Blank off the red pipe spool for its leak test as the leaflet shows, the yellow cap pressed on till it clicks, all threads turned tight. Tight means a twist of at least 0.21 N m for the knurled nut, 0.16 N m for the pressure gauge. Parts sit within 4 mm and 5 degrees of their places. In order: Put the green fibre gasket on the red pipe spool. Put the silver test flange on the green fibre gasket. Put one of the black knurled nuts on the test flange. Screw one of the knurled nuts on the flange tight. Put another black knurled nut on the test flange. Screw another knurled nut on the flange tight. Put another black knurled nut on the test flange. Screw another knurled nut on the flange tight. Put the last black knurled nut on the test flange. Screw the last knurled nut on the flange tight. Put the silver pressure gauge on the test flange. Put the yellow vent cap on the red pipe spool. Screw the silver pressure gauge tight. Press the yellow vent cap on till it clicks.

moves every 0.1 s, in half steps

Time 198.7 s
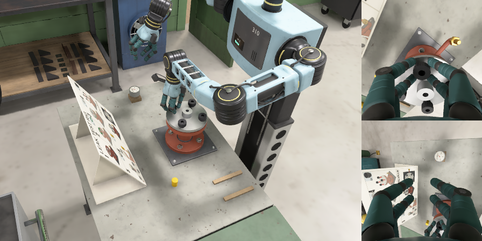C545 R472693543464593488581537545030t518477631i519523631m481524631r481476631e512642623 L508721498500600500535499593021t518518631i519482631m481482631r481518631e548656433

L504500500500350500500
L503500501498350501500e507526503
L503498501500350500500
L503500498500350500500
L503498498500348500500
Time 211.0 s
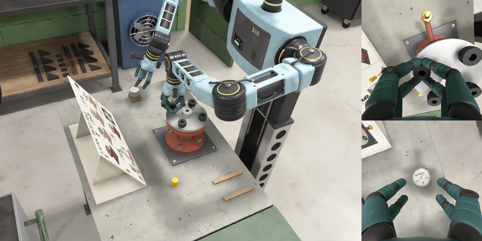C545 R471737558463593495489501599056t518464631i519536631m481536631r481464631e515649624 L508722498500600500599500510000t519507629i519492630m481493629r481508629e547652434

L504496500500658500500
L504496500500650500500
L504498500500608500500
L504498500500560500500
hold
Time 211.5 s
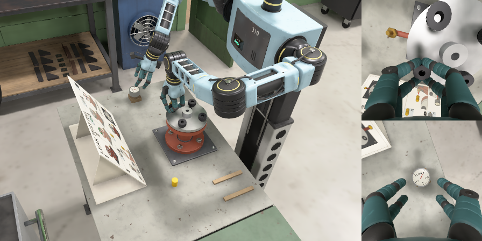C545 R471737558463593495489501599056t518464631i519536631m481536631r481464631e515649624 L508722498500600501564501423000t519507629i519492630m481493629r481508629e547650434

hold
hold
hold
R492508498503498489500 L504496500500492500500t499495498i500513494m500510495r500488495
R482518497504498476500 L504496500500480500500t499502500i500503498m500502499r500497498
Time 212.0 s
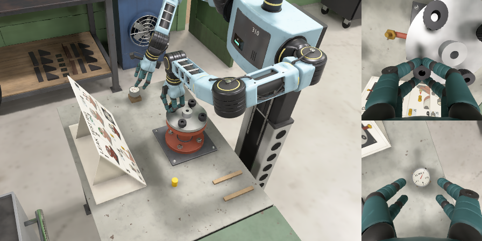C545 R470738558465594495488501599056t518464631i519536631m481536631r481464631e514650623 L508722498500600500561500420000t519507629i519492630m481493629r481508630e546650434

R471526494507500461500 L504496500500440500500t499509502i500492501m500492502r500507501
R467530492507500451500e446514446 L504498500500400500500t499511502i500489502m500489502r500511502
R469540491506500449500e442520437 L504498500500366500500t499511502i500488502m500488502r500512502
R474550492504500457500 L504500500500354500500i500490501m500490501r500510501
R484556493504500472500 L503500498500350500500t500502500i500495500m500496500r500505500e504522500
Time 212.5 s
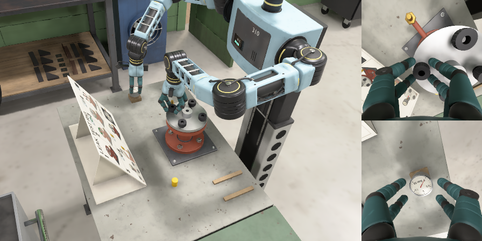C545 R465747557496600499488500599056t518464631i519536631m481536631r481464631e505653614 L508721498500600500599500483024t518520631i519480632m481480631r481520631e547651434

R493550497 L503498498500350500500i500499500m500499500r500501500
R501534497 L503498498500348500500i500501500m500501500r500498500
L504498500500350500500i500502500
R504504500 L504498500501350502500m500501500
L503500501501350502500
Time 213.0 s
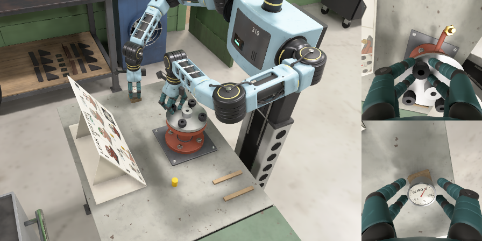C545 R464752556500600500488500599056t518464631i519536631m481536631r481464631e502656609 L508721498500600500563500578023t518520631i519481631m481480631r481519631e548655433

L503500498500350500500
L502500499500350500500
L503500498500350500500
L503500498500350500500
L504498500500348500500
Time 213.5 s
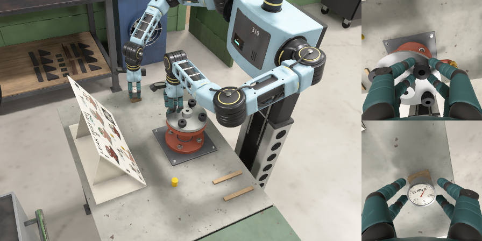C545 R464752556500600500488500599056t518464631i519536631m481536631r481464631e502656609 L508721498500600500473500596023t518520631i519481631m481481631r481519631e549658433

L503498501500348500500
L503498501500350500500
L503500501500350500500
L503500498500350500500e507530507
L503500498500350500500
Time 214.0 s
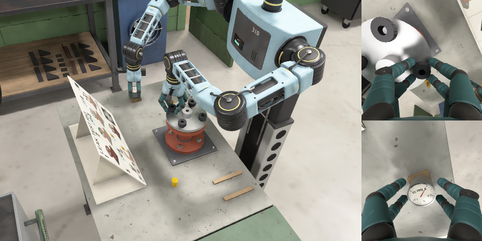C545 R464752556500600500488500599056t518464631i519536631m481536631r481464631e502656609 L508721498500600500401500513023t518520631i519481631m481481631r481519631e550663434

L503500498500350500500
L504498500500350500500
L503498501500350500500
L503498501500350500500
L502500499500350500500
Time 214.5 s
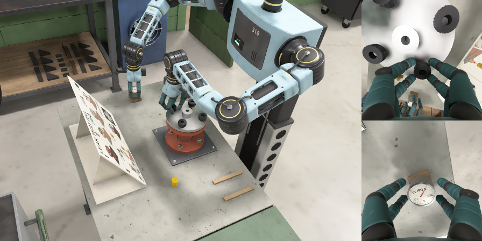C545 R464752556500600500488500599056t518464631i519536631m481536631r481464631e502656609 L508721498500600500432500427023t518520631i519481631m481481631r481519631e552669435

L503500498500350500500
L503500498500350500500
L503500498500356500500
L503500498500396500500
L502498499500442500500
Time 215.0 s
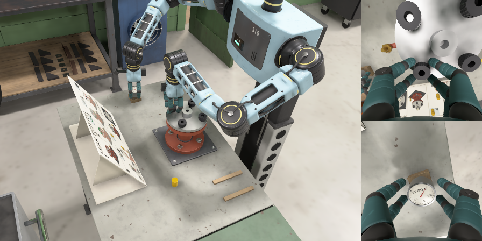C545 R464752556500600500488500599056t518464631i519536631m481536631r481464631e502656609 L508721498500600500529500404023t518520631i519481631m481481631r481519631e554675437

hold
hold
hold
L504500500
L504500500501502502500t500495500i500506500m500505500r500495500
L504500500501506502500
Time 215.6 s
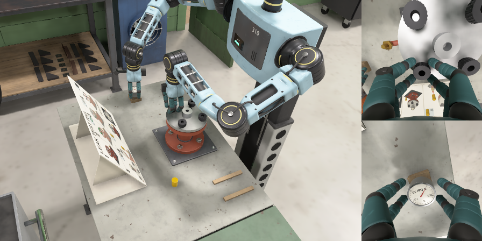C545 R464752556500600500488500599056t518464631i519536631m481536631r481464631e502656609 L508721498500600500533500406021t518519631i519482631m481481631r481518631e554675438

L503500498500520500500t500495500i500506500m500505500r500495500
L502498499500540500500t500495500i500505500m500505500r500495500
L502498499500572500500t500497500i500502500m500503500r500497500
L502498499500606500500t500497499i500506498m500505498r500494498
L504500500500634500500t500494497i500512495m500510496r500488495
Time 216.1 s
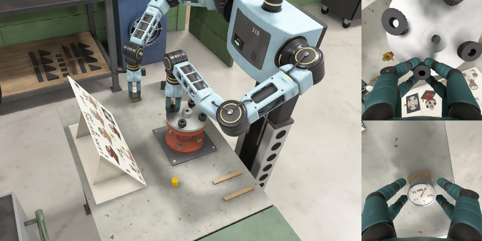C545 R464752556500600500488500599056t518464631i519536631m481536631r481464631e502656609 L508721498500600500490500400006t518511631i519489631m481489631r481512631e553673437

L504500500500650500500t500488495i500520491m500518492r500480491
L504498500500656500500i500517492
L503498498498658501500
L503498498501658502500
L503496498501658502500r500485493
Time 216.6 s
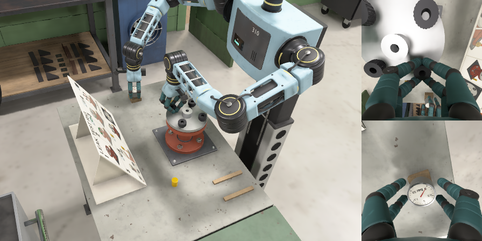C545 R464752556500600500488500599056t518464631i519536631m481536631r481464631e502656609 L508722498500600500407500463000t519508629i519493630m481493629r481509630e551666435

L502496499500656500500t499493497i500513494m500512495r500486494
L503498501498656501500i500512494m500511495
L503498501498656501500t499494497m500510495r500487494e493480500
L503498501500658500500t499495498i500511495m500510496r500488495
L503498501500658500500i500510495m500509496r500489495
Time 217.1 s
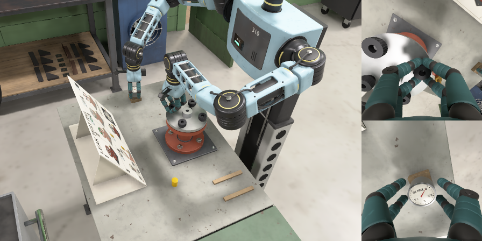C545 R464752556500600500488500599056t518464631i519536631m481536631r481464631e502656609 L508722498500600500425500566000t519508629i519493630m481493630r481509630e549661434

L503498501500658500500i500509496m500508497r500490496
L503498501501658502500t499496499
L504498502501658502500i500508497m500507497r500491497
L506498501501658502500t499497499r500492497
L506498501500658500500t499498499i500506497m500505498r500493497
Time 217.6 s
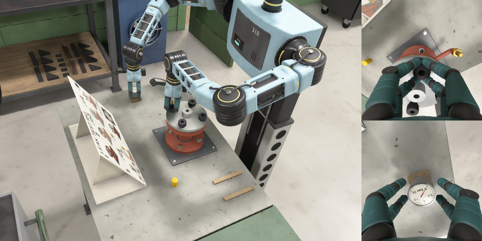C545 R464752556500600500488500599056t518464631i519536631m481536631r481464631e502656609 L508722498500600500525500597000t519507630i519492631m481492630r481509631e548657433

L504498500500658500500t499499500i500504498m500504499r500495498
L504498500500658500500t499500500i500503499m500502499r500497499
L504500500500656500500i500502499m500502499r500498499
L504500500500656500500t499501500m500501499
L504500500500656500500i500501500m500501500r500499500
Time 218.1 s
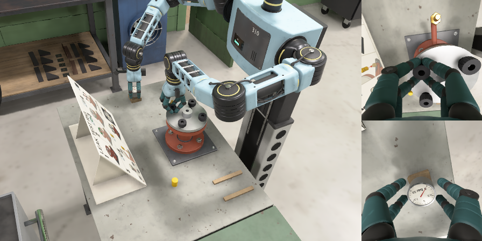C545 R464752556500600500488500599056t518464631i519536631m481536631r481464631e502656609 L508722498500600500595500531001t519508630i519491631m481491630r481509631e547653433

L504500500500658500500
L504500500500658500500i500502499
L504500500500658500500m500502499r500498499
L504500500500632500500
L504500500500584500500
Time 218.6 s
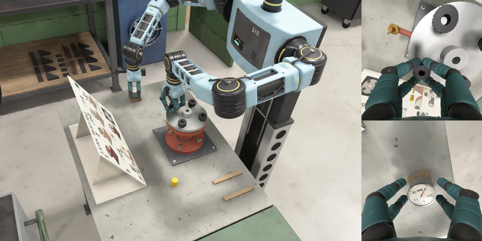C545 R464752556500600500488500599056t518464631i519536631m481536631r481464631e502656609 L508722498500600500567500426002t519508630i519491631m481491630r481509631e547650434

Li500503499
Lt500498500i500504499m500504499r500495498
Lt500498499i500505498m500505498r500494498
hold
Rt500506500i500494500m500494500r500506500 Lr500495498
Rt500512500i500488500m500488500r500512500 L504498500500492500500t499502500i500501499m500501499r500499499
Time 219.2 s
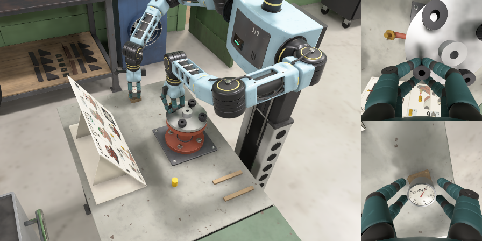C545 R464752556500600500488500599056t518464631i519536631m481536631r481464631e502656609 L508722498500600500559500419000t519508630i519491630m481491630r481509631e546650434

Rt500512500i500488500m500488500r500512500 L504498500500480500500t499507501i500495500m500494500r500505500
Rt500502499i500497499m500497499r500503499 L504498500500440500500t499510501i500490501m500490501r500509500
Rt500505499i500491498m500491498r500509498 L504498500500400500500t500510501i500489501m500490501r500510501
Rt500509497i500486496m500486496r500514496 L504498500500368500500i500491501m500491501r500509501
Rt500507499i500489498m500490498r500510498 L503500501501354502500i500496500m500496500r500505500
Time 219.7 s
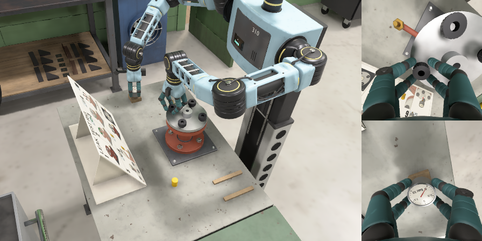C545 R464752556500600500488500599033t519475631i519525631m481524630r481475631e502656609 L508722498500600500588500453022t519519631i519481631m481481631r481518631e547650434

Rt500507498i500489497m500490497r500511497 L502500499501350502500i500499500m500499500r500502500
Rt500507498i500488497m500489497r500512497 L503500498500350500500i500501500m500501500r500499500
Rt500508498 L503498498500350500500t500499500r500499500
Ri500487496 L503498498500350500500e504522500
Rm500488497r500512497 L502500499501348502500
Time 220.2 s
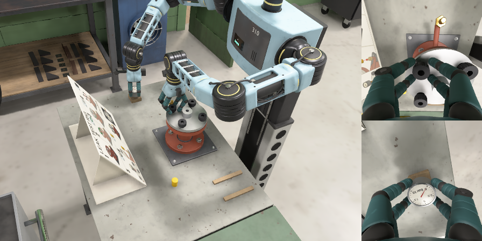C545 R464752556500600500488500599032t519476630i519524631m481524630r481476631e502656609 L508722498500600500584500554023t519519631i519481631m481481631r481519631e547653434

R502496499i500486496r500513496 L503500498501348502500
R502488499t500508498m500487497 L503500501501350502500
R502478499498500501500 L504498500500350500500
R504462500497500507500m500487496r500514496 L504498500500350500500
R504452500497500514500t500509498i500485496m500486496 L504498500500350500500
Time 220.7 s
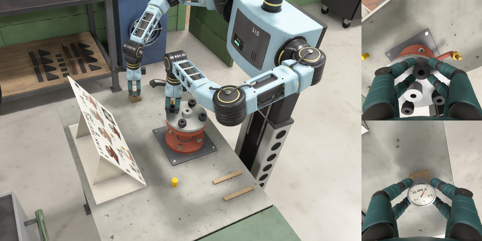C545 R464750556499600500488500599032t519476630i519524631m481524631r481476630e503655610 L508722498500600500494500600022t519519631i519481631m481481631r481519631e548658433

R507450500496500528500i500484495m500485495r500515495 L503500498500350500500
R507454500496500540500t500510498i500483495m500484495r500517495 L504500500501350502500
R507462500493500546500 L503500498501350502500
R506466499492500545500t499510497 L504498500500350500500
R508470498492500537500 L502498499500350500500
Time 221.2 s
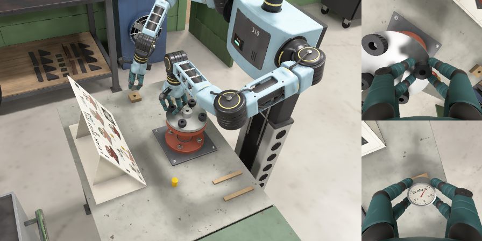C545 R464742557477597497488500599031t519477631i519524631m481523630r481476630e509651619 L508722498499600500415499553022t519519631i519481631m481481631r481519631e550662433

R506476499496500528500 L503500501502350499500
R505484497496500517500 L502500499500348500500e511534507
R502490499498500508500 L502500499500348500500
L502500499500350500500
L502500499500350500500
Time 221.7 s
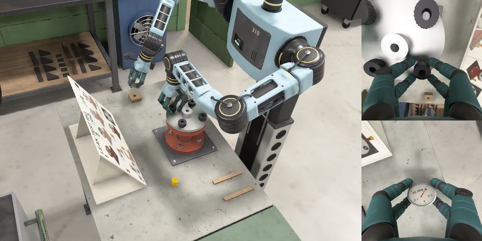C545 R464738556462592494488502599031t519477630i519524631m481524630r481476630e512650621 L508722498500600500412500452022t519519631i519481631m481481631r481519631e551668435

L504500500500350500500
L504500500500350500500
L503498498500350500500
L503498498501358502500
R503498498 L503500498501396502500
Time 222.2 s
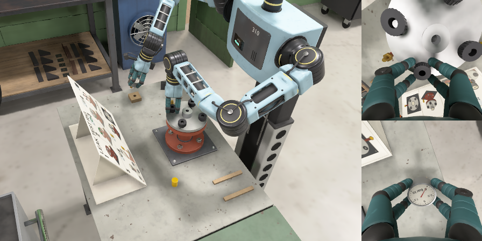C545 R464738556462592494488502599031t519477630i519524631m481524630r481476630e512650621 L508722498500600500509500400022t519519631i519481631m481481631r481519631e554674437

L503500498501442502500
hold
hold
L503498501
L503498501500500500500
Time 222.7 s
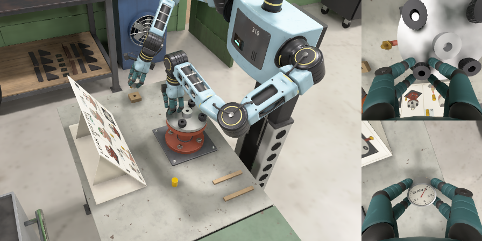C545 R464738556462592494488502599031t519477630i519524631m481524630r481476630e512650621 L508722498499600500534500406022t519519631i519481631m481481631r481519631e555676437

hold
L504498500500502500500t500495500i500505500m500505500r500495500
L503500498500506500500
L503500498500520500500t500495500i500506500m500505500r500495500
L502500499500540500500t500495500i500506500m500505500r500495500
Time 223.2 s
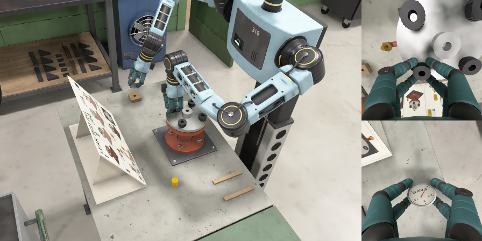C545 R464738556462592494488502599031t519477630i519524631m481524630r481476630e512650621 L508722498500600500528500404012t519514631i519486631m481486631r481515631e555676437

L502498499500572500500m500505500r500495500
L503498501500608500500t500498499i500505498m500504498r500495498
L504498500500634500500t500495497i500510495m500509496r500489495
L504498500500650500500t500491495i500517491m500514493r500482491
L503498498500656500500r500482491
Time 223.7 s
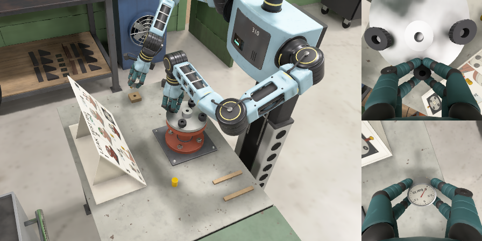C545 R464738556462592494488502599031t519477630i519524631m481524630r481476630e512650621 L508722498500600500450500414000t519508629i519493629m481492629r481510630e553671436

L503496498500658500500t499492497m500513494r500484493
L503496498500656500500i500513494
L502496499500656500500
L503496501501658502500t499493497
L503496501501658502500i500514494m500512494
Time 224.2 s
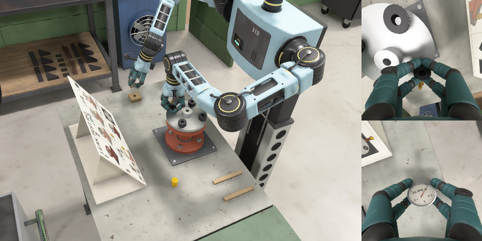C545 R464738556462592494488502599031t519477630i519524631m481524630r481476630e512650621 L508722498500600500400500506000t519507629i519492629m481493629r481508629e550664434

L503496501501658502500
L503496501500658500500
L503496501500658500500
L503496501500658500500
L504496502501656502500
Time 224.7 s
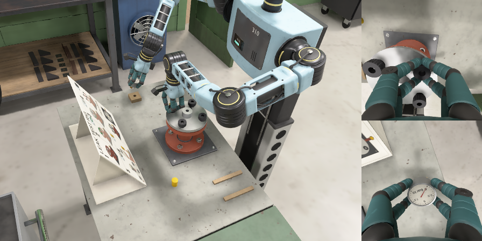C545 R464738556462592494488502599031t519477630i519524631m481524630r481476630e512650621 L508722498501600500461500592000t520507629i519493630m481493629r481508629e549659434

L504496502501656502500
L504496502501656502500
L504496502500658500500
L504496502500658500500
L506496501500658500500
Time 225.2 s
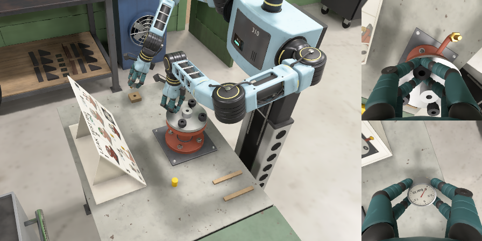C545 R464738556462592494488502599031t519477630i519524631m481524630r481476630e512650621 L508722498500600500564500577000t520504628i519492630m481495628r481508630e547655434

L504496502500658500500i500514494m500510496r500487495
L504496502500660500500t498498499i500512494m500506497r500489495
L504498500500480500500t498500500i500512495m500504498r500489495
L506498501r500488495
Lm500501499
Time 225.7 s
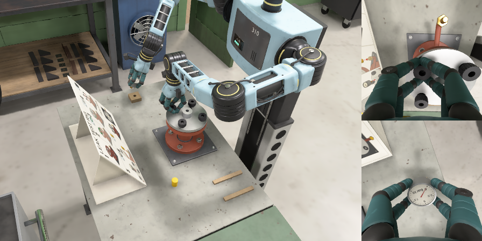C545 R464738556462592494488502599031t519477630i519524631m481524630r481476630e512650621 L508722498500600499586500552000t520504628i519492630m481496628r481509630e547653434

hold
hold
L504498500500508500500t499499500i500508497m500505498r500493497
L504498500500520500500t499500500i500506497m500503499r500495498
L504498500500530500500t499500501i500505498m500502500r500496498
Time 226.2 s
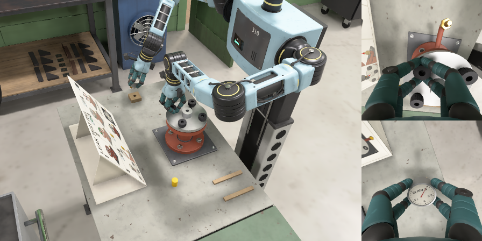C545 R464738556462592494488502599031t519477630i519524631m481524630r481476630e512650621 L508722498500600499585500553000t520505629i519492631m481495629r481508630e547653434

L504498500500534500500t499501501i500504498m500500501r500497498
L504500500500536500500t498502502i500503499m500498501r500498499
L504500500500536500500t498504501i500503499m500497501r500498499
L504500500500526500500t498504502i500503499m500496502
Lt498505502i500503499m500495502r500498500
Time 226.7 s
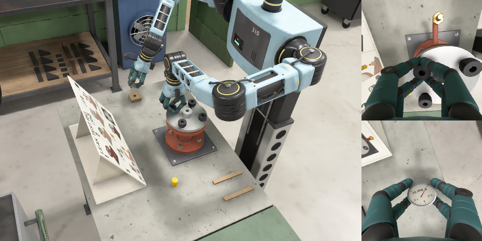C545 R464738556462592494488502599031t519477630i519524631m481524630r481476630e512650621 L508722498500600499594500535000t521503628i519489631m481497628r481511631e547652434

Li500503499
Lm500494502
Li500503499r500498499
Lt498505502m500493502
L503500501500496500500t499507502i500502499m500492502r500499499
L503500501500484500500t499512502i500496500m500487503r500505500
L503488501500480500500t499517502i500490500m500482503r500510500
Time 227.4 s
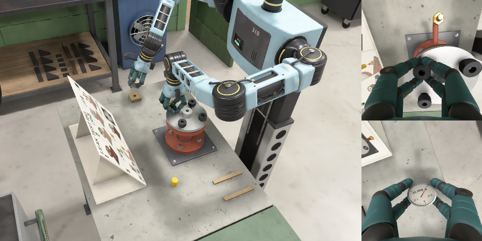C545 R464738556462592494488502599031t519477630i519524631m481524630r481476630e512650621 L508722498500600500593500538006t521509630i519487632m481495628r481513631e547653434

L503466501t498517502i500489500m500481503r500512500
L507442503t498512500i500490499m500481502
L519424507500498500500t499505500i500495500m500490501
L543428516i500498500m500497500r500502500
L569448528
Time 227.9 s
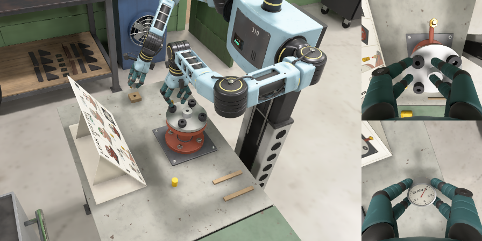C545 R464738556462592494488502599031t519477630i519524631m481524630r481476630e512650621 L511711500500600500591500542032t519524631i519476631m481475631r481523631e547648432

L588474540
L598498545
L586526541
L562558528
L535572516502500499500
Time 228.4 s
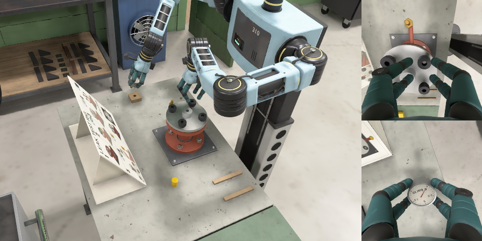C545 R464738556462592494488502599031t519477630i519524631m481524630r481476630e512650621 L526712507499600500591501542032t519524631i519476631m481476631r481523631e546649434

L518570506
L508550502
hold
hold
L503502498
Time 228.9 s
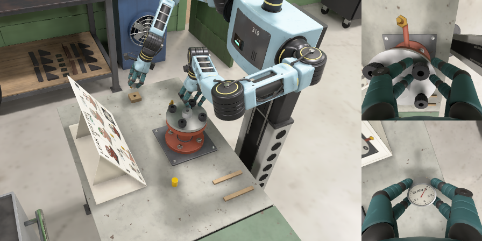C545 R464738556462592494488502599031t519477630i519524631m481524630r481476630e512650621 L528722508500600500591500542032t519524631i519476631m481476631r481523631e547653435

hold
hold
Lt500495500i500506500m500505500r500495500
hold
Lt500495500i500506500r500495500
Lt500495500i500506500m500505500r500495500
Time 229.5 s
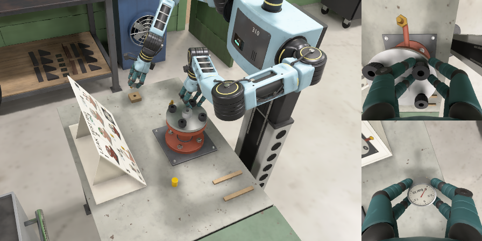C545 R464738556462592494488502599031t519477630i519524631m481524630r481476630e512650621 L528722508500600500591500542022t519519631i519481631m481480631r481519631e547653435

Lt500495500i500506500m500505500r500495500
Lt500495500i500506500m500505500r500495500
Lt500495500i500505500m500505500r500495500
Lt500495500i500501499m500505500r500495500
Li500500499m500505500
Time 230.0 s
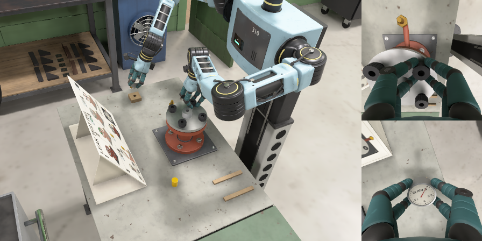C545 R464738556462592494488502599031t519477630i519524631m481524630r481476630e512650621 L528722508500600500591500542009t519511631i519486632m481487631r481512631e547653435

Lt500498499i500507497m500504498r500496498
L504498500500508500500t500495497i500513495m500509496r500491496
L503498501500522500500t500494497i500515495m500511495r500489495
L503498501500538500500i500515494m500511495r500489495
L504498500500546500500t499494497i500516493m500511495r500487494
